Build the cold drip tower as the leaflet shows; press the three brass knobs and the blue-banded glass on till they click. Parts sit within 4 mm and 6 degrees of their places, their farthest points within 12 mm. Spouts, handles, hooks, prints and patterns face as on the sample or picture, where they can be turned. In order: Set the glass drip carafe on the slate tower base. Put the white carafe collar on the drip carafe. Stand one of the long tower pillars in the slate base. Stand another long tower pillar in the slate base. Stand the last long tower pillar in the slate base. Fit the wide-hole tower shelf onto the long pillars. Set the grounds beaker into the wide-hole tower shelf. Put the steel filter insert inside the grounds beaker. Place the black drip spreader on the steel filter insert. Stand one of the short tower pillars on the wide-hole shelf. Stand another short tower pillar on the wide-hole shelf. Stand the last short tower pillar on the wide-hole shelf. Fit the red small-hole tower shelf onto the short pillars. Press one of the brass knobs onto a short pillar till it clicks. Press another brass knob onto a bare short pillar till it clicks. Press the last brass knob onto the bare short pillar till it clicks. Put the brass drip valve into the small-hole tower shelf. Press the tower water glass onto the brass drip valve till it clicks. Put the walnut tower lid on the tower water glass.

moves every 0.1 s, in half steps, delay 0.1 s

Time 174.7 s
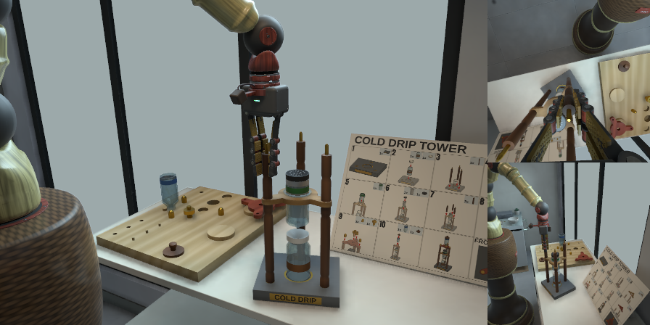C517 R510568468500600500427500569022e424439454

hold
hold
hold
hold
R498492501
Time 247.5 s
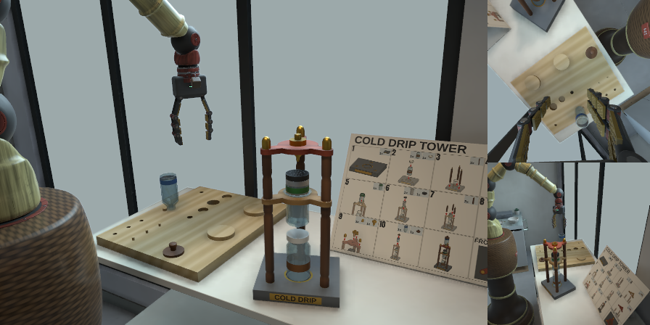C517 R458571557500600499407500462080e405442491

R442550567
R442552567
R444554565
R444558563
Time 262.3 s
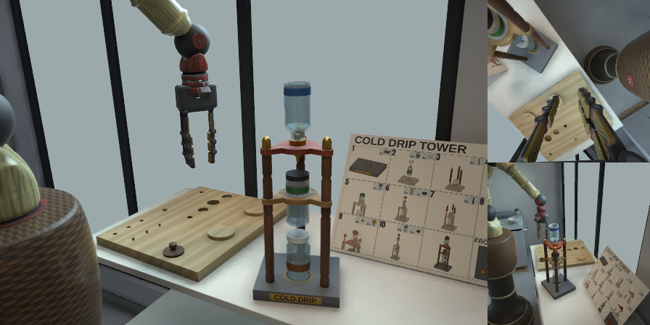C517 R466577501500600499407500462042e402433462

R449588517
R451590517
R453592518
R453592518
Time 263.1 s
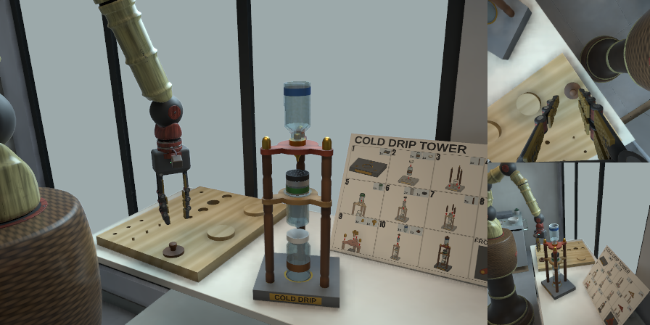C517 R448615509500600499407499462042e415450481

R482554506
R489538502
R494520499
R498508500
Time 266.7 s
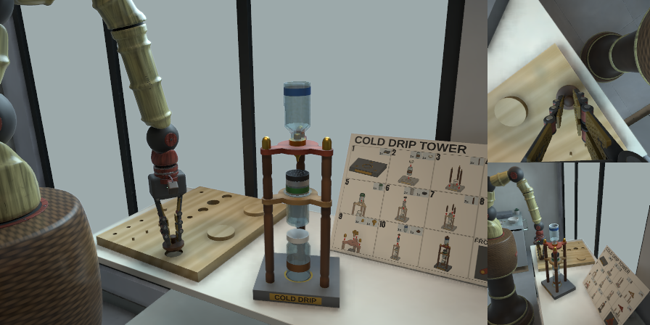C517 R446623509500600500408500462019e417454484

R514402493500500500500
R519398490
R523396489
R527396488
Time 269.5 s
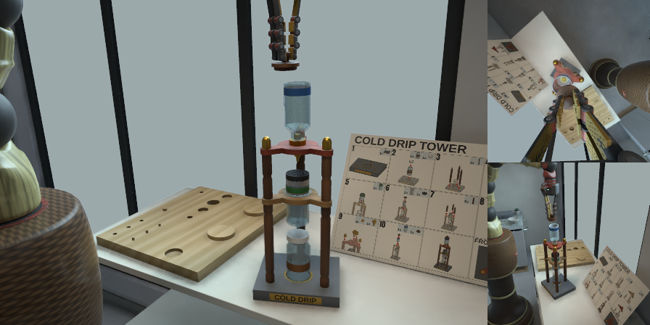C517 R525507475499600500407499462019e422433455

R512508494
R503508497
R498504500
R498500500
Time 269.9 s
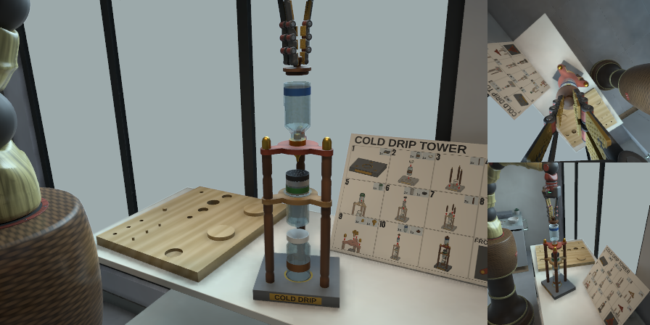C517 R528510473500600500407500462019e424434455

hold
hold
hold
hold
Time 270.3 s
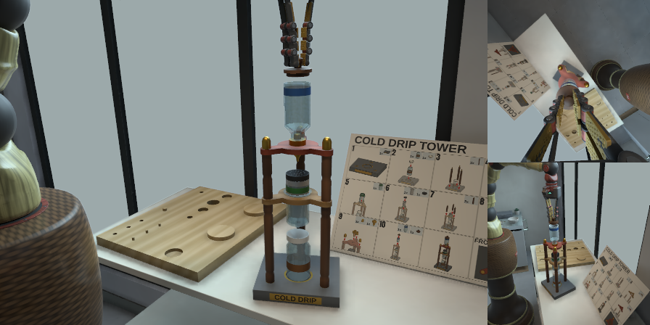C517 R528510473500600500407500462019e425434455

hold
hold
R493496503
R491496504
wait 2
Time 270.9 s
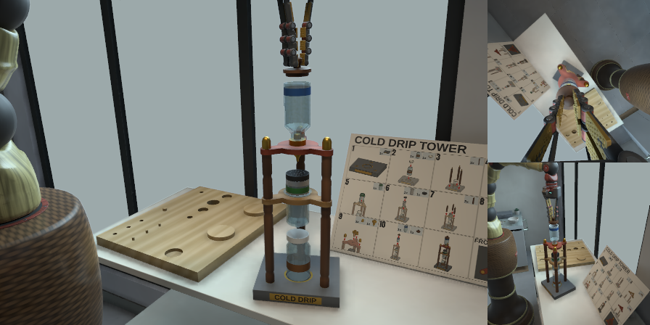C517 R528510474500600500407500462019e424434455

hold
hold
R496502499
R497506497
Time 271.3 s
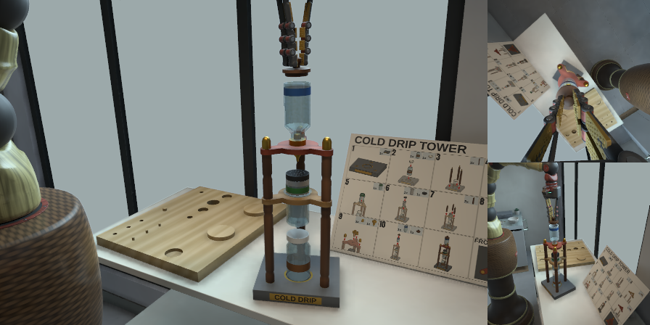C517 R528510474500600500407500462019e424434455

R497510497
R496512499
R496512501
R498508501
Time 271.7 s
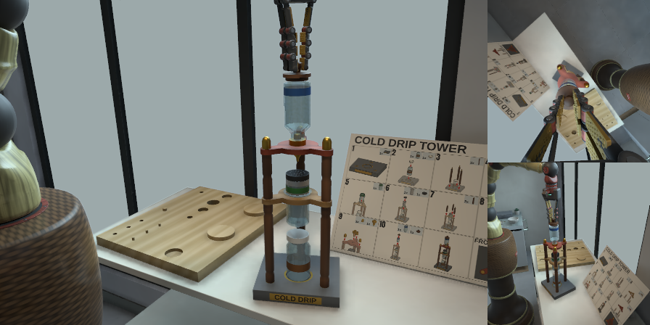C517 R528513474500600500407500462019e424435455

R498506500
R496506499
R496502499
hold
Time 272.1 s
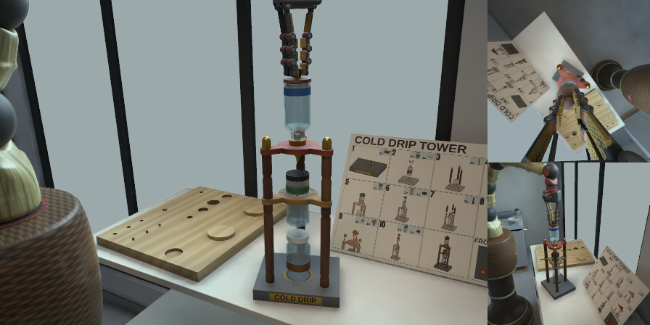C517 R528515474500600500407500462019e425435455

hold
R496496501500500500517
hold
hold
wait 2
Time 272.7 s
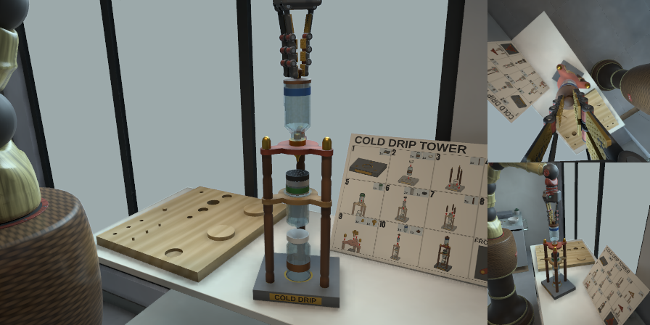C517 R528515474500600500407500462024e425435455

hold
hold
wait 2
R496492499
R496486499
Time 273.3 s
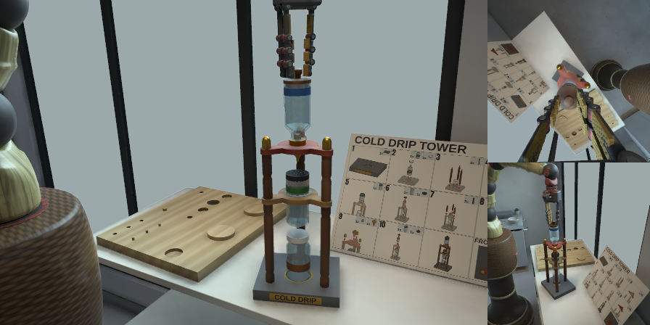C517 R528515474500600500407500462036e425435455

R494476499
R484468498500500500540
R472462496500500498540
R455458490500500500540
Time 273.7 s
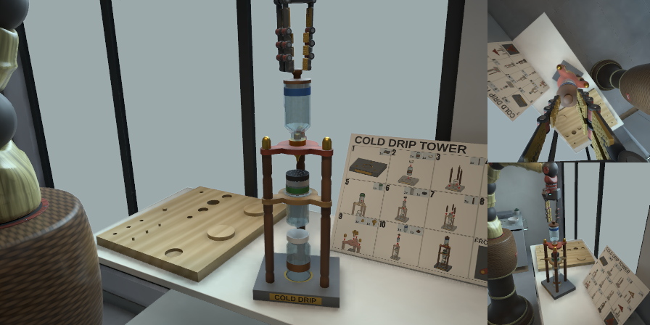C517 R526510473500600500407500462036e421433454

R438456486500500500540
R426456483500500500540
R422456484500500500540
R427460485500500502540
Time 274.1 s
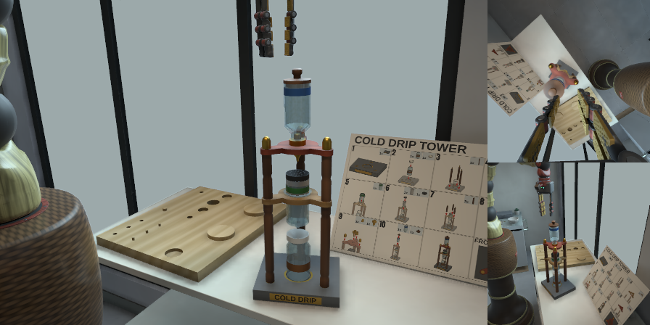C517 R513502470501600500407501462047e407426451

R441470488500500502540
R461484493500500502540
R476494497
R486500499
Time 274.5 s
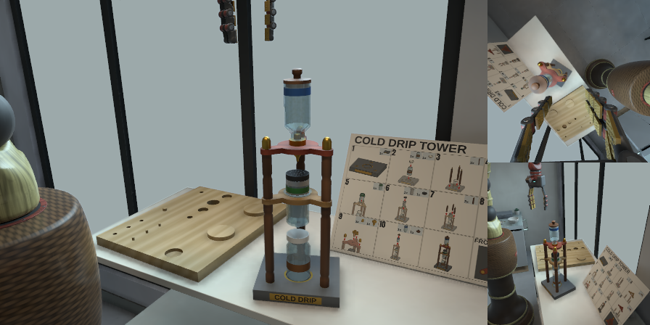C517 R501497468500600500407500462087e398424450

R492502498
hold
hold
hold
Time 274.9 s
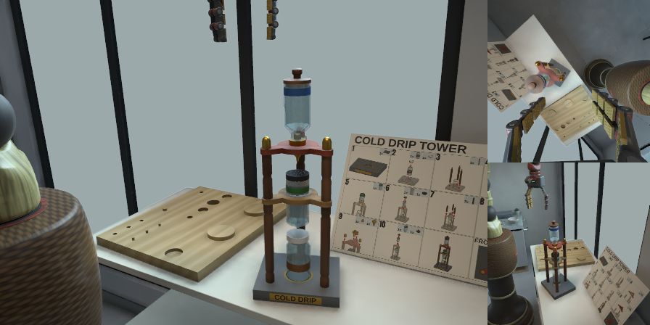C517 R501497468500600500407500462100e398424449

hold
hold
hold
hold
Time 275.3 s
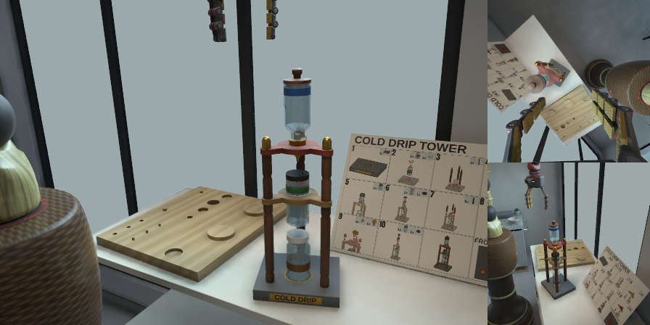C517 R501497468500600500407500462100e398424449

hold
hold
hold
hold
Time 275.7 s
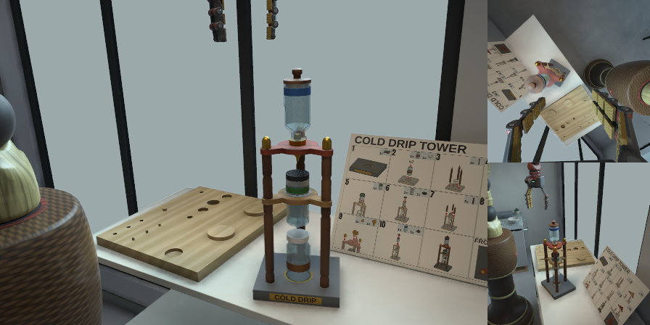C517 R501497468500600500407500462100e398424449

done
